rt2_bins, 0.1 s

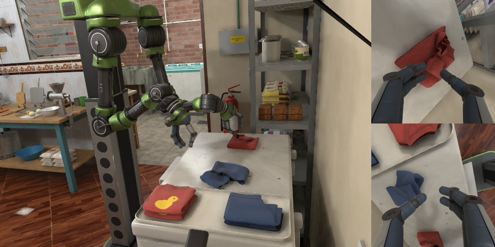R 404 -266 152, 14 -2 -99, -95 26 -14, 25, tips 0 -22 145, 12 20 147, -12 20 146. L 557 90 96, 30 34 -89, 60 66 45, 26, tips 0 22 145, 12 -21 146, -12 -21 147. Base. Camera 790 -1316 598, -32 90 -30, 95 31 -9

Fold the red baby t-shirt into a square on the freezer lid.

0 128 128 128 128 128 128 206 128 128 128 128 128 128 128 128 128 128 125 126 136 121 128 202 128 128 128 128 128 128 128 128 128 128 128 128
